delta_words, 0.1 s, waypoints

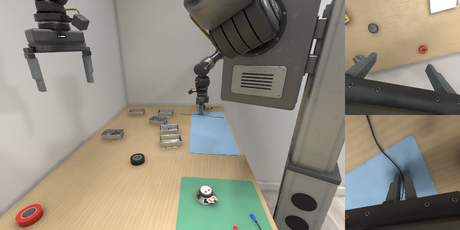R 182 420 1105, 0 100 0, 38 -1 92, 10. L -273 79 456, 0 100 0, -58 0 -82, 110. Base. Camera 433, -1 36 93, 100 3 0

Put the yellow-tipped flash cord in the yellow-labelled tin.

R right 0 cw 1 close 2 L right 0 B500500499
